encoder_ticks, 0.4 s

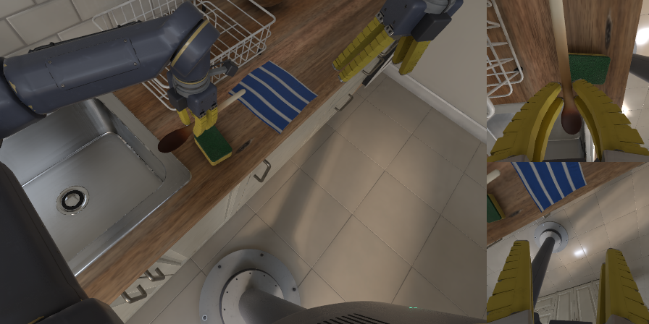R joints 102 36 -86 114 -116 118 -149, 507 -146 1158, 0 0 -100, 14 -99 0, 110. L joints 75 44 -79 118 -139 118 -19, 507 206 987, 1 0 -100, -78 -62 -1, 17. Camera 176 185 1495, 40 -15 -91, -11 -99 11
3207,2462,1066,3343,723,3388,351,110,2906,2550,1153,3393,469,3387,1837,17

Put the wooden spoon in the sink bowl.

3208,2461,1065,3343,723,3389,351,110,2886,2718,1163,3483,502,3349,1784,14
